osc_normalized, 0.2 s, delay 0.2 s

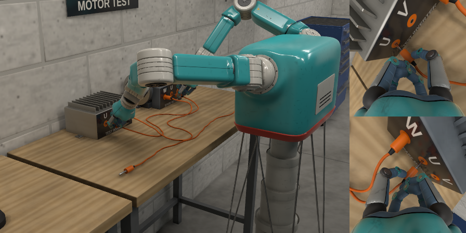R 528 -83 49, 49 7 -87, 14 -99 0, 11, tips 0 -12 118, -12 0 96, 0 12 118, 17 0 76. L 501 378 53, 59 -6 -80, -9 -100 1, 11, tips 0 18 120, -12 0 97, 0 -6 116, 17 0 76. Base. Camera -494 1421 600, 54 -77 -34, -82 -58 1

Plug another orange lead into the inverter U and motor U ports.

[0.018, 0.009, 0.001, 0.009, 0.010, -0.028, 1.00, 0.000, 0.000, 0.000, 0.000, 0.000, 0.000, 0.000, 0.000, 0.000, 0.000, 0.000, 0.000, 0.030, 0.006, -0.001, 0.000, 0.008, -0.008, 1.00, 0.000, 0.000, 0.000, 0.000, 0.000, 0.000, 0.000, 0.000, 0.000, 0.000, 0.000, 0.000, 0.000, 0.000, 0.000]
